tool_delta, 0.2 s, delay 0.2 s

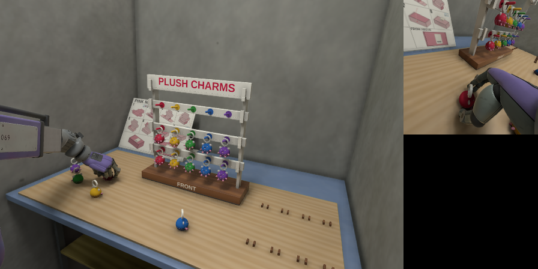R -371 479 926, -3 91 40, 100 0 8, 50, tips 15 15 122, 24 80 123, 7 80 123, -9 31 78, -18 32 69. Base. Camera 515, 1 30 95, 100 -4 0

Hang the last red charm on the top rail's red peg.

R500501499506503489501t500500500i500500500m500500500r500500500l500500502 B500500500
